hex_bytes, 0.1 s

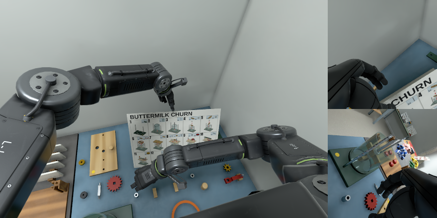R -73 627 143, -17 97 20, -87 -5 -50, 35, tips 13 15 104, 20 63 106, 6 63 105, -8 34 55, -18 33 50. L 36 517 422, 27 90 -34, 7 -37 -93, 34, tips 12 -16 105, 20 -63 105, 6 -63 105, -8 -34 55, -18 -33 50. Base. Camera 811, 0 79 62, 100 0 0

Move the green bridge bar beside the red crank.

80080080080080080090780080080080080080080080080080080080080080080080580580180080080094D800800800800800800800800800800800800800800800800800800
